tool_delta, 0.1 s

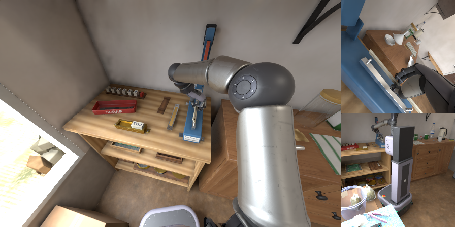R 126 378 404, 2 100 -3, 98 -3 -21, 2, tips 14 34 103, 19 50 104, 5 49 104, -8 36 47. Base. Head -7 46. Camera 1282, 0 72 70, 100 0 0

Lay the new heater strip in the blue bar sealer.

R500500498500500500504t499496501i501500501m500502501r500499503 B500500500 E500500
